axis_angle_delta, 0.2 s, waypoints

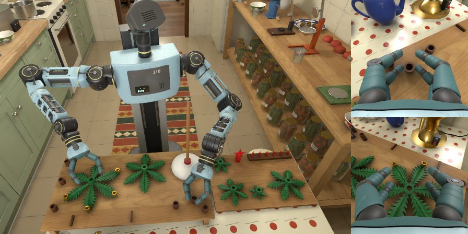R 470 -322 153, 78 26 -57, 32 -95 0, 72, tips 19 -44 131, 19 44 131, -19 44 131, -19 -44 132. L 646 51 105, 62 -54 -58, -66 -75 0, 23, tips 19 19 131, 19 -20 131, -19 -21 131, -19 20 131. Base. Camera 1089 -117 948, -72 18 -67, 26 97 -2

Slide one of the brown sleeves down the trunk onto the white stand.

right position: 0.0 0.0 0.0; thumb: 0.0 -0.1 0.0; index: 0.0 0.0 0.0; middle: 0.0 0.1 0.0; ring: 0.0 0.0 0.0
left position: 0.0 0.0 0.0; gripper: 0.0; thumb: 0.0 -0.9 -0.3; index: 0.0 1.4 -0.5; middle: 0.0 1.4 -0.5; ring: 0.0 -1.4 -0.5
base: 0.0 0.0 0.0
